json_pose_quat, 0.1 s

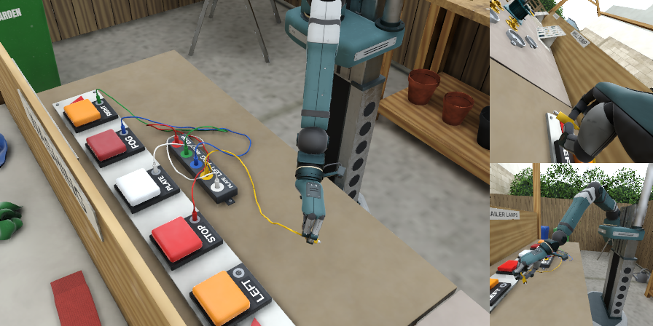R 584 544 132, 38 20 -90, 51 77 38, 1, tips 18 35 107, 19 56 109, 7 46 62. Base. Camera 1110 1033 1005, -43 -60 -67, -81 59 0
{"arm": {"position": [0.584, 0.544, 0.132], "rotation": [0.152, 0.303, 0.927, 0.158], "gripper": 0.001, "thumb": [0.018, 0.035, 0.107], "index": [0.019, 0.056, 0.109], "middle": [0.007, 0.046, 0.062]}, "base": [0.000, 0.000, 0.000]}

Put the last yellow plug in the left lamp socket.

{"arm": {"position": [0.619, 0.542, 0.134], "rotation": [0.238, 0.239, 0.932, 0.131], "gripper": 0.000, "thumb": [0.021, 0.056, 0.093], "index": [0.024, 0.035, 0.092], "middle": [0.007, 0.046, 0.063]}}
